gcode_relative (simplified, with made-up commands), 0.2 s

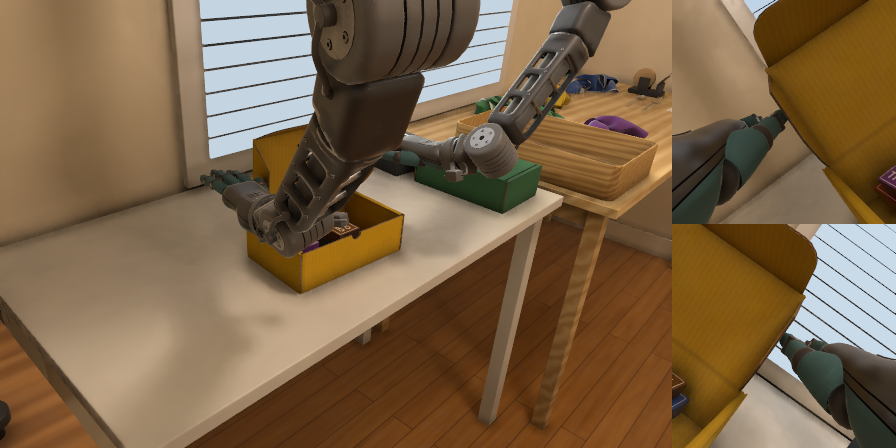R 113 -187 843, 53 -1 -85, 85 -1 53, 30, tips 56 103 74, 26 143 97, 4 153 102, -17 144 98. L 165 149 840, 52 -16 -84, -81 22 -54, 30, tips 56 -103 75, 26 -143 97, 4 -153 102, -18 -145 97. Base. Camera -450 680 1271, 56 -69 -46, -77 -64 4

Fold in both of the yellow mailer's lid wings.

T1 G91 G1 X4.0 Y3.7 Z0.4 A-0.3 B-0.3 C7.4 S31.3
T1 M100 (thumb) 2.3 -0.2 -0.5
T2 G91 G1 X1.7 Y-5.0 Z0.9 A0.0 B0.0 C-7.5 S31.5
T2 M100 (thumb) -1.3 -0.5 -0.7
